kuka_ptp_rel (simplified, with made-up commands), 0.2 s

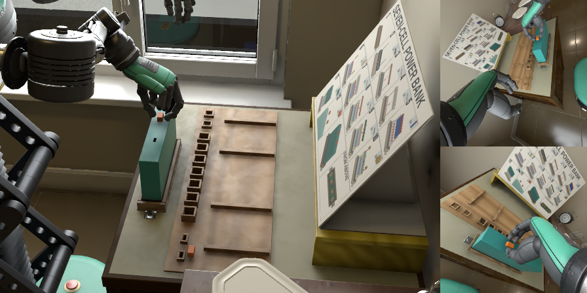R joints 93 12 -109 113 46 -86 110, 388 65 944, 2 -3 -100, 100 -1 3, 17, tips 15 28 124, 24 60 126, 6 61 125, -10 42 57, -22 41 51. L joints -3 47 28 117 81 -95 -39, 372 360 1022, 0 1 -100, -63 78 1, 32, tips 15 -23 124, 24 -70 126, 6 -70 126, -10 -40 66, -22 -39 59. Torso joints 326. Base. Camera 626 -1024 1714, -8 79 -61, 99 11 0

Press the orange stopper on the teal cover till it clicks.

R: PTP_REL {A1 0.43, A2 1.13, A3 0.92, A4 0.82, A5 0.90, A6 0.72, A7 -1.21}
R: GRIP(16.8)
R: SET_thumb({thumb_x -0.2, thumb_y 1.3, thumb_z 0.0})
R: SET_index({index_x 0.0, index_y 1.0, index_z 0.0})
R: SET_ring({ring_x 0.0, ring_y -1.1, ring_z 2.5})
R: SET_little({little_x 0.9, little_y -1.1, little_z 2.7})
